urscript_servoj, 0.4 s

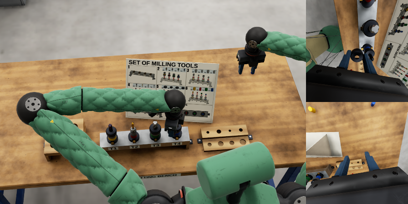R joints 124 45 -116 110 -69 82 53, 721 -204 1052, 0 0 -100, 8 -100 0, 47. L joints 121 51 -106 143 -72 80 162, 458 150 1006, 0 0 -100, 97 -26 0, 36. Torso joints 563. Base. Camera -387 272 2426, 57 -3 -82, -5 -100 0
servoj([2.1584, 0.7941, -2.0223, 1.9193, -1.2052, 1.4226, 0.9262]) # right
rq_move(146) # right
servoj([2.1125, 0.8946, -1.8571, 2.4944, -1.2613, 1.3954, 2.8309]) # left
rq_move(171) # left
set_torso([0.563])
set_base([0.000, 0.000, 0.0000])

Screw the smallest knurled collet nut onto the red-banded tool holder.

servoj([2.1581, 0.7930, -2.0224, 1.9174, -1.2047, 1.4235, 0.9252]) # right
servoj([2.1906, 1.1186, -1.8968, 2.4470, -1.2313, 1.5213, 2.8450]) # left
rq_move(255) # left
set_base([0.000, 0.000, 0.0002])
